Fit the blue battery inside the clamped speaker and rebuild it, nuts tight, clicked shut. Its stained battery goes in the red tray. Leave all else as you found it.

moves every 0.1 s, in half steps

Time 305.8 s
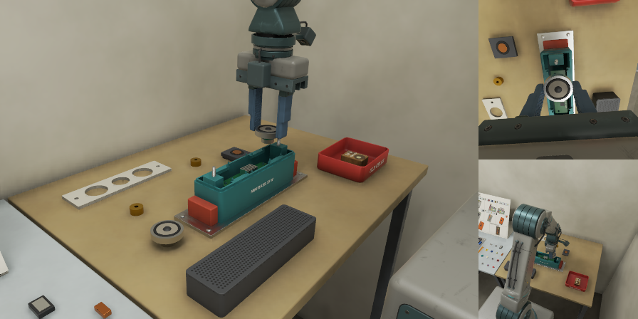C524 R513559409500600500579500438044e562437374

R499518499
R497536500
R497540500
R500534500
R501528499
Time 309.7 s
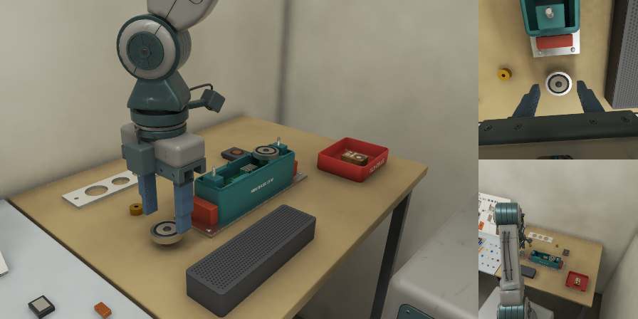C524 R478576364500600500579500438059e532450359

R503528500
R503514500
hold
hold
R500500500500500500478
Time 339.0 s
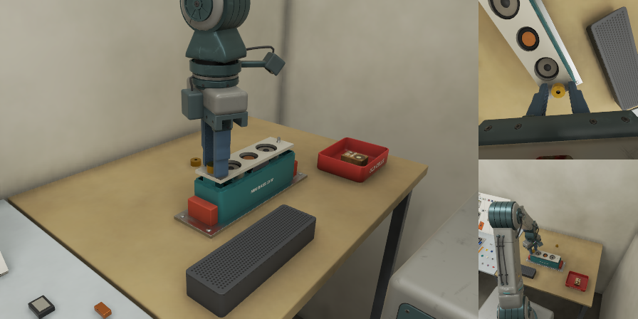C524 R493565383500600500556500417032e544440357

R500500500500380500500
R500500500500380500500
R500500500500380500500
R500500500500380500500
R500500500500378500500
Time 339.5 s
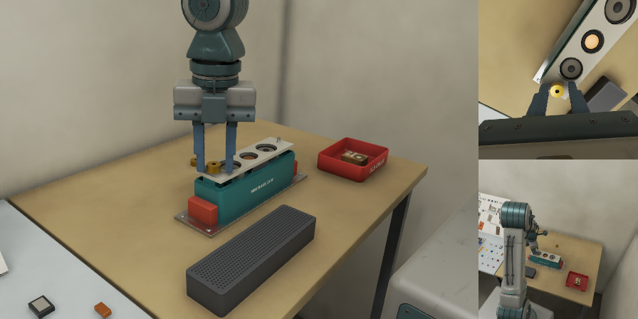C524 R493565383499600500600501503032e548440366

R500500500499378499500
R500500500499380499500
R500500500500380500500e516508539
R500500500501380501500
R500500500500380500500
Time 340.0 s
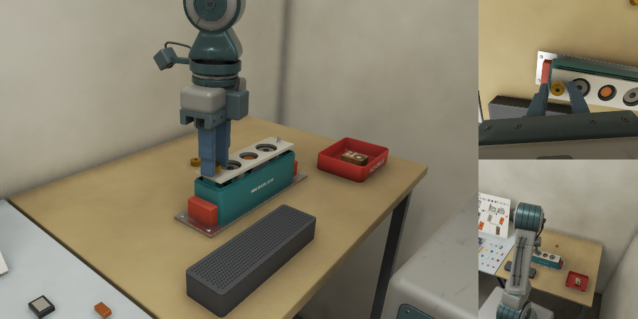C524 R493565383499600500530500595032e552442376

R499500499500380500500
R500500500500380500500
R501500499500378500500
R500500500501378501500e517518546
R499500501501380501500
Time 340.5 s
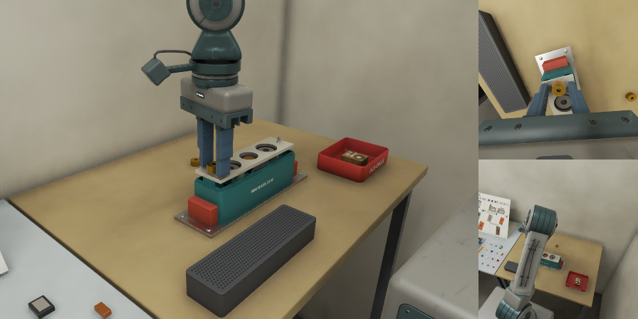C524 R493565383500600500427500568032e556445387

R500500500500380500500
R500500500500380500500
R500500500501380501500
R500500500501380501500
R500500500500380500500
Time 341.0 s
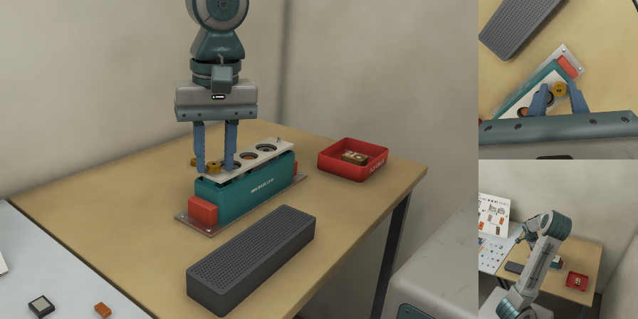C524 R493565383499600500403499475032e560451398

R500500500500380500500
R500502500501382501480e514538546
R500502500501418501500
R500500500500466500500
hold
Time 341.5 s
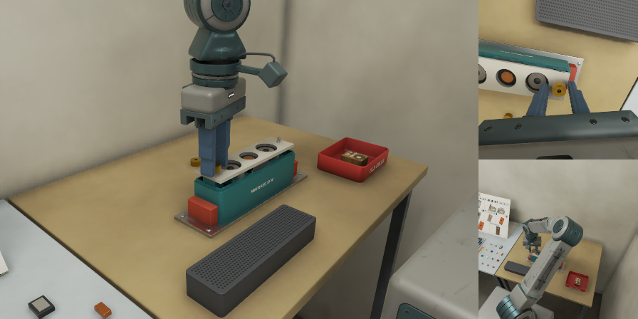C524 R493565383500600500462500407032e563459408

hold
hold
R500500500500504500500
R500500500500540500500
R500500500500588500500
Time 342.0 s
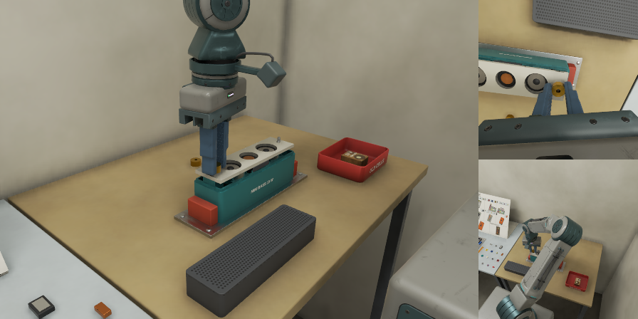C524 R493565383499600500452500412020e563457406

R500500500499614499500
R501500501499620499500
R501500501500622500500
R501500501500622500500e484474458
R501500501499622499500
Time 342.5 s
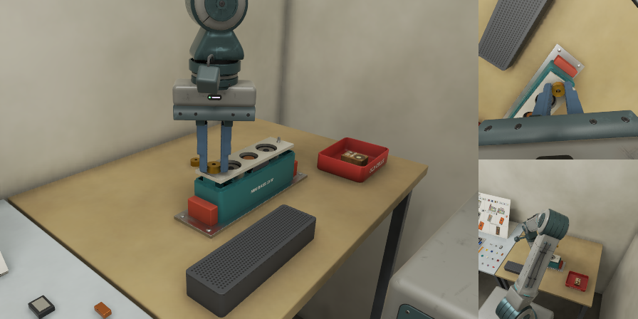C524 R493565383499600500400499503020e559449394

R501500501499620499500
R501500501499620499500
R501502501499622499500
R501502501500622497500
R503502500500620497500
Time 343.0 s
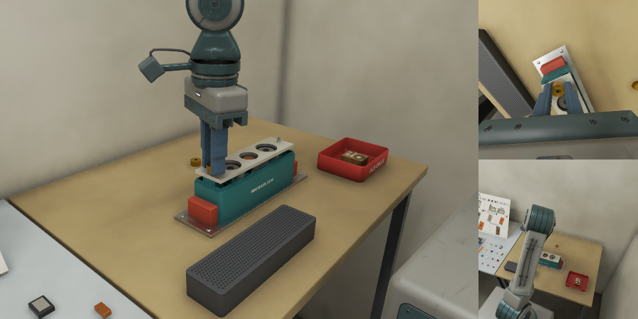C524 R493565383499600500459500591020e554444383

R503500500500620500500
R503500500500622500500
R503500500499622499500
R503500500499620499500e489496471
R503500500499620499500
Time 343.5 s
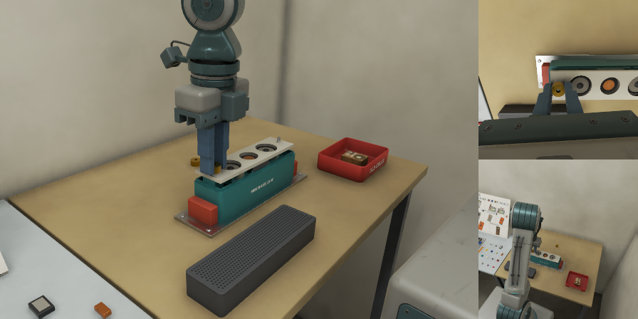C524 R492565383499600500556500583020e550441372

R503500500500620500500
R503500500500620500500
R503500500500622500500
R503500500500622500500
R501500499500620500500
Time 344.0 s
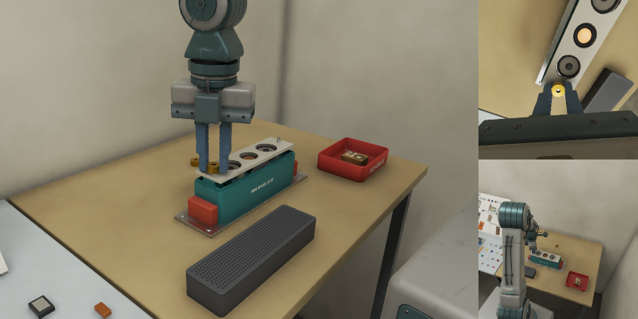C524 R493565383500600500597500475020e547440363

R501500499500620500500
R501500499500620500500
R500500500501620501500e488500472
R500500500501622501500
R500500500501622501500
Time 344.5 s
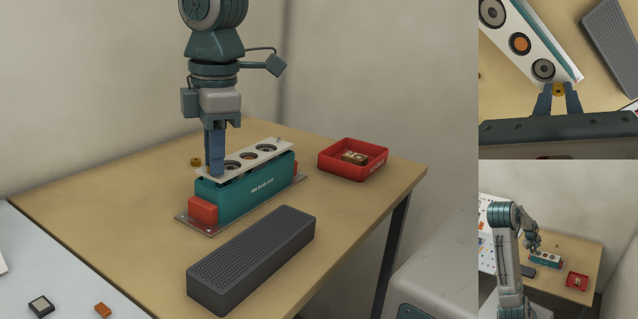C524 R493565383500600500520500402020e543441354

R501500501501618501500e483508457
R501500501501580501500
R501500501501532501500
hold
R501500501500500500500
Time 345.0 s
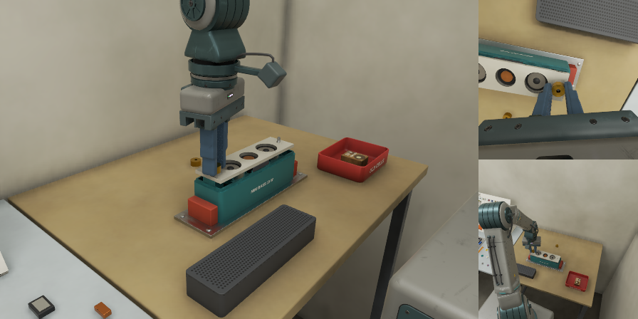C524 R493565383499600500462500407020e541442348

hold
R501500501500500500512
hold
hold
hold
R499500499500496500500
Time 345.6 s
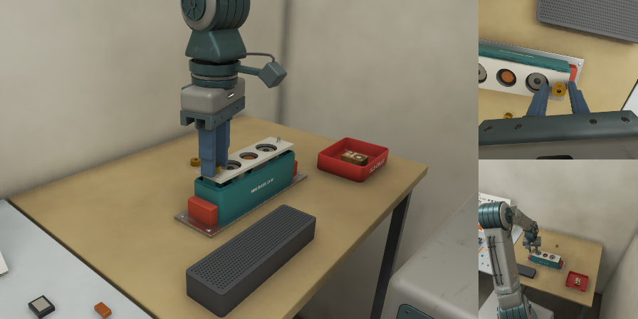C524 R493565383499600500462500407032e541442349

R500500500500458500500
R500500500501412499500
R500500500501386499500
R500500500500380500500
R500500500499380499500
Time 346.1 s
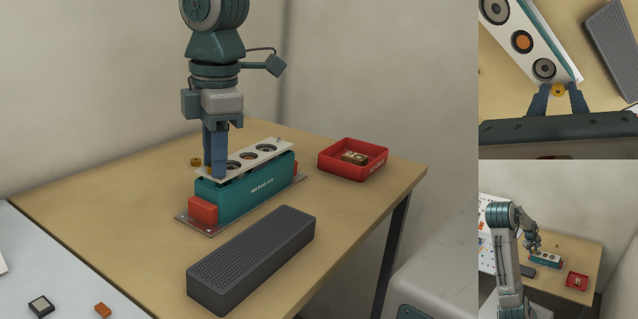C524 R493565383500600500536501407032e543441354

R500500500499380499500
R499500499500378500500
R500500500500378500500
R501500501499380499500
R500500500499380499500
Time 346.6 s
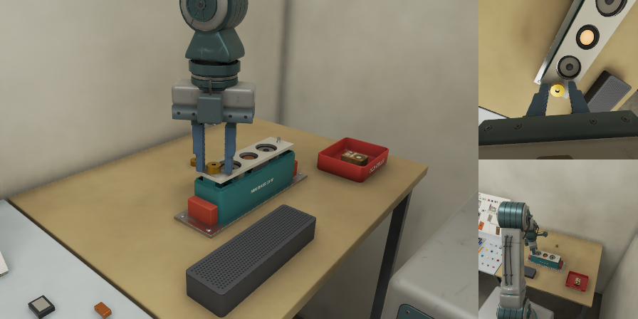C524 R493565383500600500600500503032e547440363

R500500500500380500500
R500500500500380500500
R500500500500380500500
R500500500500378500500
R500500500500378500500
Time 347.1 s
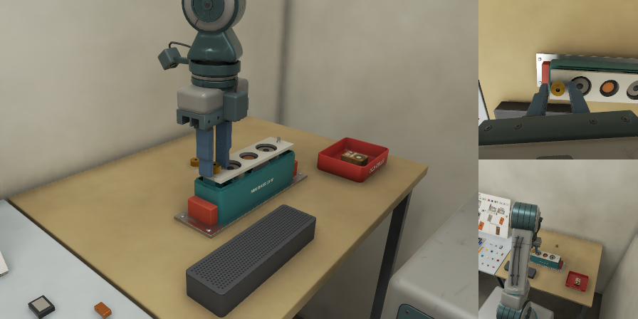C524 R493565383500600500540500592032e550441372

R500500500500380500500
R500500500500380500500
R500500500500380500500
R500500500500380500500
R500500500500380500500
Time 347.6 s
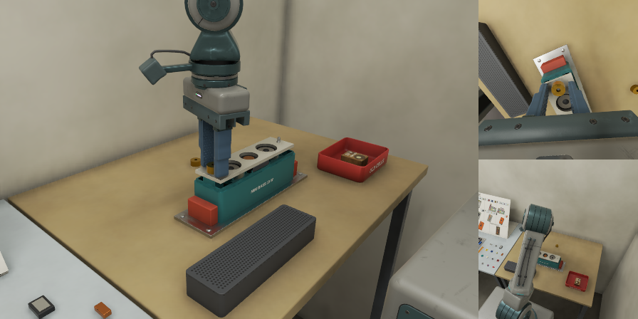C524 R493565383500600500435500576032e554444382

R500500500501378501500
R500500500501378501500
R500500500500380500500e517522549
R500500500500380500500
R501500501501380501500
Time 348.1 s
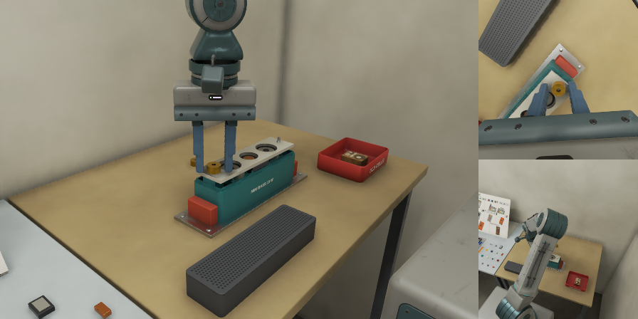C524 R493565383500600500401500485032e558449394

R501500499501380501500
R500502500500380500500
R499502501500382500480e515538549
R499500501501420501500
R500500500501468501500
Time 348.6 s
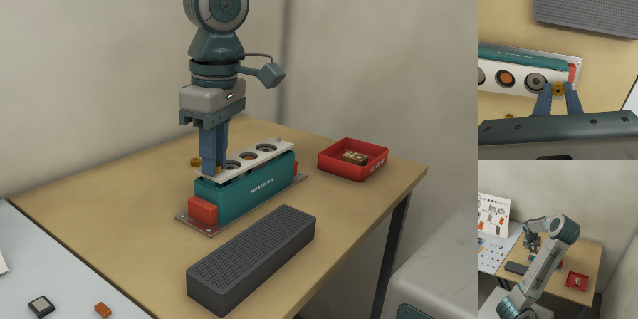C524 R493565383499600500461500408020e562457405

R503500500500494500500
R503500500499504499500
R503500500499540499500
R503500500500588500500
R503500500499616499500
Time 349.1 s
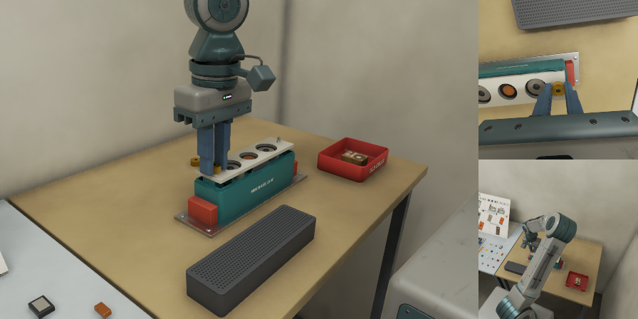C524 R493565383499600500436500423020e561454402

R503500500499624499500
R503500500499624499500
R503500500499624499500e484476458
R503500500499624499500
R503500500499624499500
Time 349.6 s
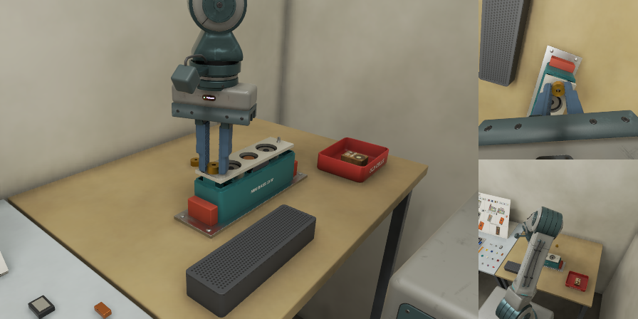C524 R493565383499600500406499534020e557447390

R503500500499624499500
R503500500499624499500
R501500501499624499500
R501500501499624499500
R501500501499624499500
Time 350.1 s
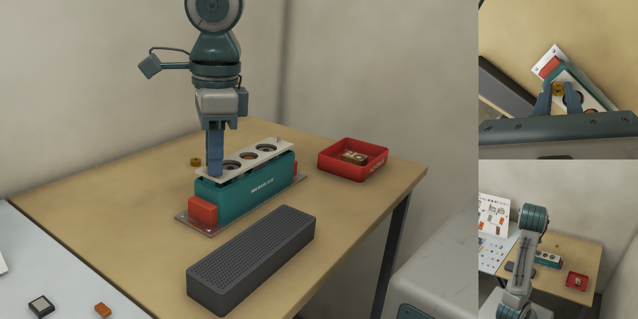C524 R493565383499600500491500600020e553442378

R501500501499622499500
R501500501499622499500e486494468
R501500501499622499500
R501500501500622500500
R501500501500620500500
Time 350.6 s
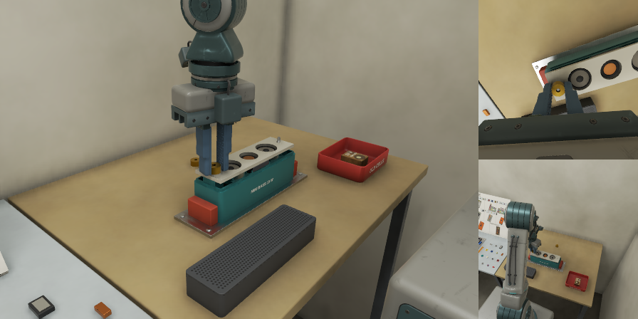C524 R493565383499600500580501560020e549441369

R501500501500620500500
R501500501500622500500
R501500501500622500500
R501500501500622500500e489500471
R501500501500622500500
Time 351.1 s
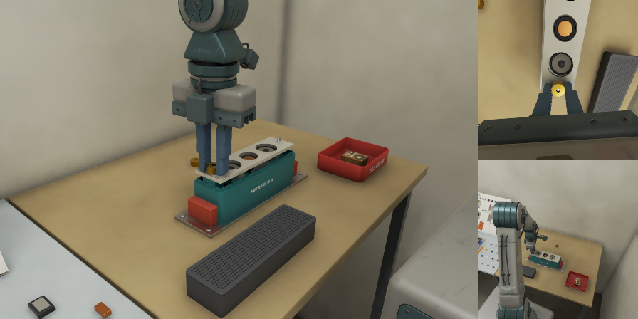C524 R492565383500600500589500455020e545441360

R501500501500620500500
R501498501500620500500
R501498501500622500500
R501498501500622500500
R501498501501618501500
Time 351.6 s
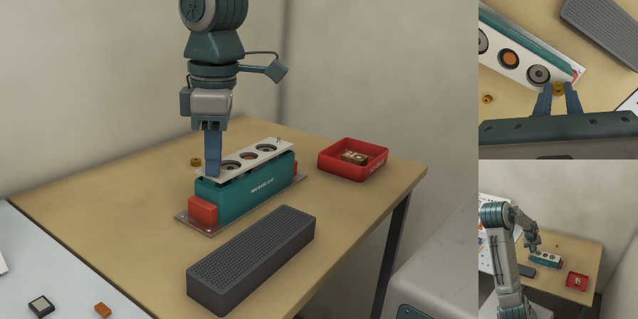C524 R492566383500600500498500400020e541442350

R501498501501580501500
R501498501500532500500
R501498501500506500500
hold
R501498501501500499512
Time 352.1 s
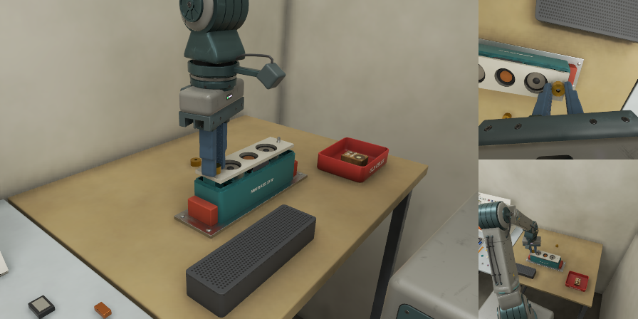C524 R492566383499600500462499407020e540442347

hold
hold
hold
R501500499500496500500
R501500499500458500500
R500500500500412500500
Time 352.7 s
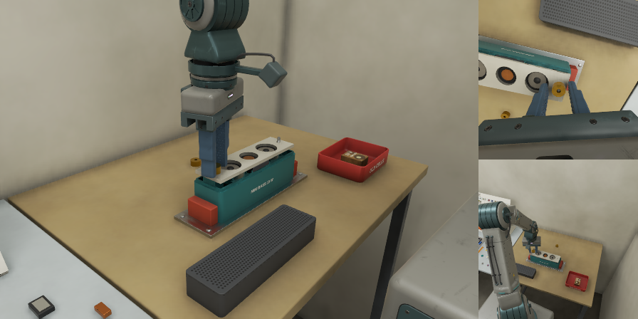C524 R493565383500600500473500404032e540442348

R499500501500386500500
R500502500499380499500
R500500500499378499500
R500500500500378500500
R500500500500380500500
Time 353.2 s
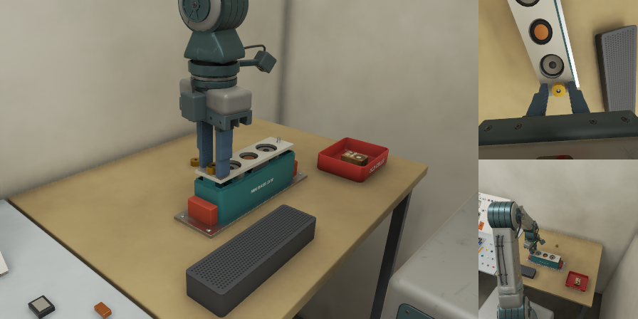C524 R493565383500600500574501432032e544441357

R500500500499380499500
R500500500499380499500
R500500500500380500500
R501500499500380500500
R500500500500378500500
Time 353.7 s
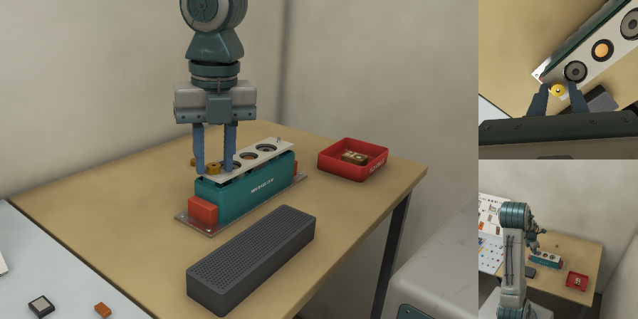C524 R493565383500600500593500536032e548441365

R500500500500378500500
R500500500500380500500
R500500500500380500500
R500500500500380500500
R500500500500380500500
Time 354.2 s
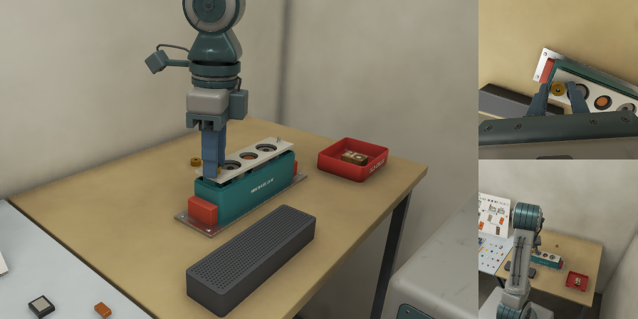C524 R493565383499600500519500598032e551442375

R500500500501380499500
R501500501501380499500e516512545
R500500500500378500500
R501502501500378500500
R500500500500380500500
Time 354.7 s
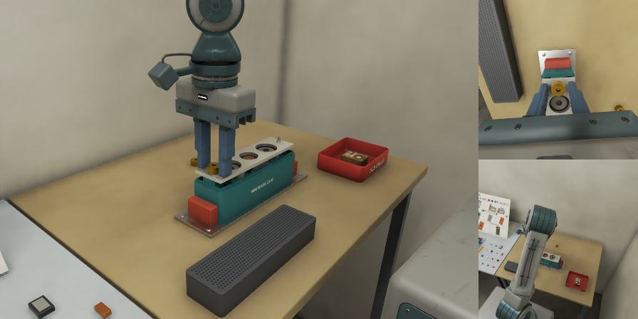C524 R493565383500600500420500559032e555445386

R500500500500380500500
R500500500500380500500
R500500500501380501500
R500500500500380500500
R500500500500380500500
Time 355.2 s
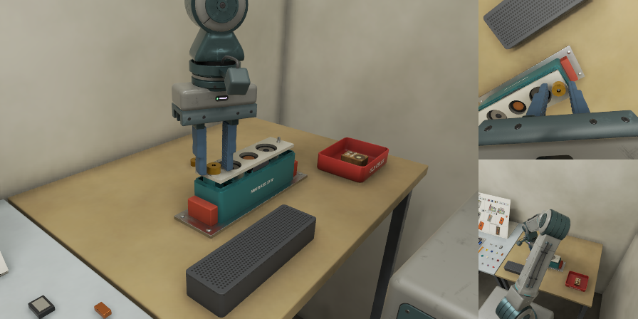C524 R493565383500600500417500444032e559451398

R500500500500382500480
R501500499500418500500
hold
R501500501500494500500
R501500501500504500500
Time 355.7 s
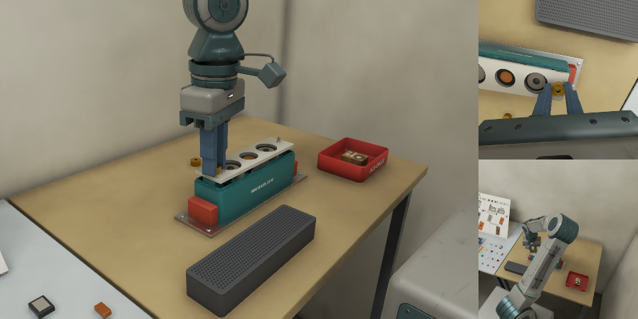C524 R493565383500600500462500407020e561456404

R501500501500540500500e498494490
R500502500500584500500
R500502500499610501500
R501502501500616500500
R501502501500616500500
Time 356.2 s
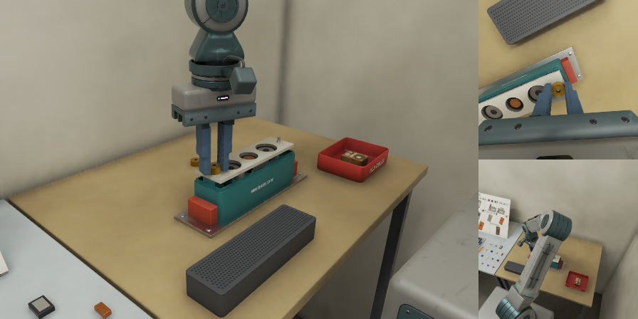C524 R493565383499600500411500455020e559451396

R501502501500616500500
R501502501499616499500
R501502501499614499500
R501502501500614500500
R501502501500616500500
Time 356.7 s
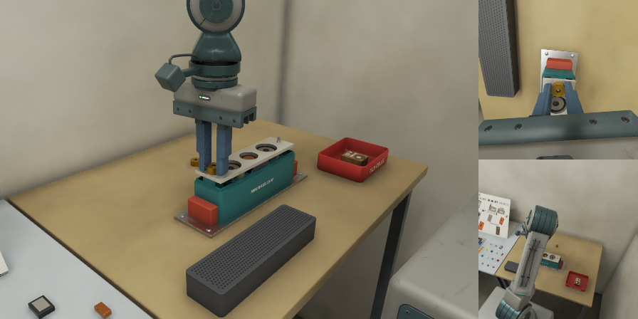C524 R493565383499600500417499556020e555445385

R501502501499616499500
R501502501499616499500
R503502500499614499500
R503502500500614500500
R503502500499614499500e486494471
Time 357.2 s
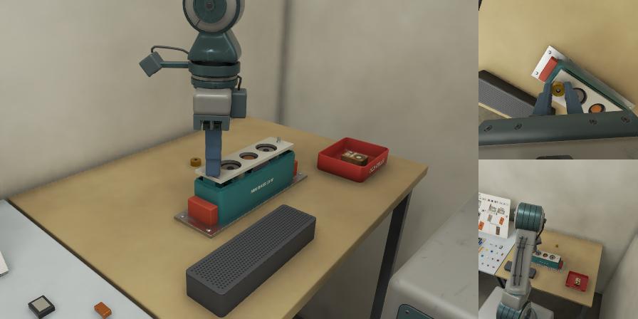C524 R492565383499600500509500600020e551442374

R503502500499616499500
R503502500499616499500
R503502500500614500500
R503500500500614500500
R503500500500614500500
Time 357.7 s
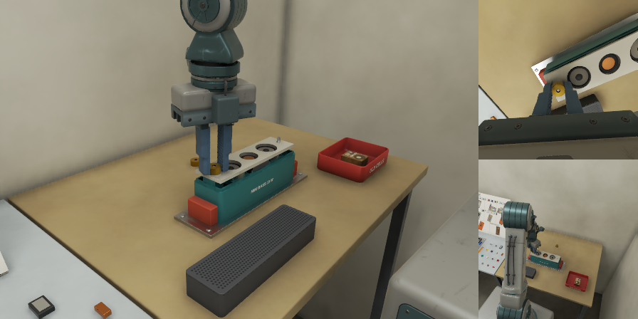C524 R492566383499600500591501541020e548441366

R503500500500614500500
R503500500500614500500
R503500500500616500500e488502475
R503500500500616500500
R501500501500614500500
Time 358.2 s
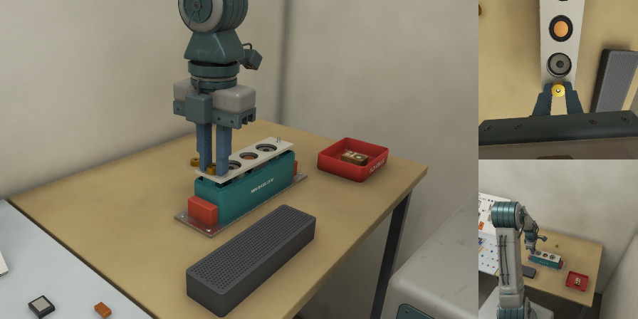C524 R493566383500600500586500449020e544441358

R501500501500612500500
R501500501500576500500
R501500501500532500500
hold
hold
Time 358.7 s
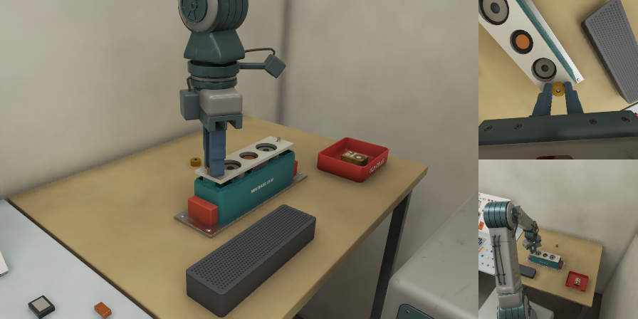C524 R493566383500600500536500407020e542441353

R500500500500498500514
hold
R500498500
R500480500
R500454500
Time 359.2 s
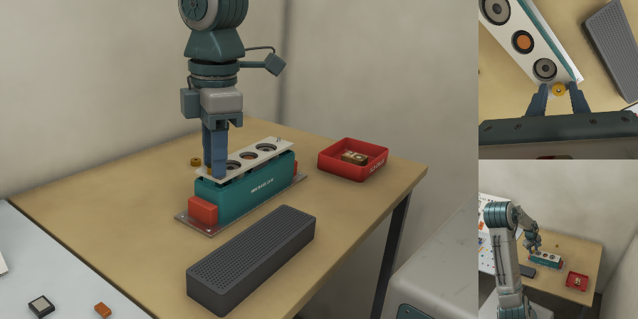C524 R493564383500600500536500407034e543441353

R496444513500482500500
R493450531500458500500
R488478549500432500500
R485506554500412500500
R484526559500402500500
